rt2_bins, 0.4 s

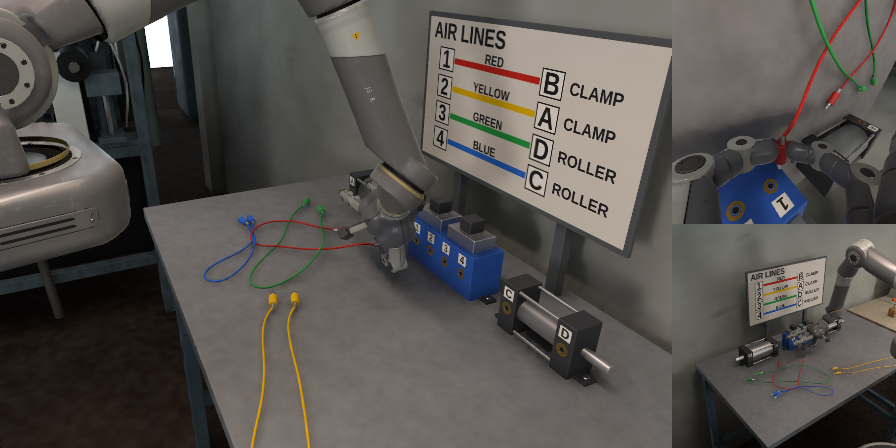R 665 53 52, 35 56 -75, 11 77 63, 7, tips 0 -18 158, 30 123 158, 0 12 159, -30 122 159. Base. Camera 0 -684 560, 54 72 -43, 80 -60 0

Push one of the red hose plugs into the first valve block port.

0 137 124 123 130 127 128 255 128 128 128 128 128 128 128 128 128 128 128 128 128 128 128
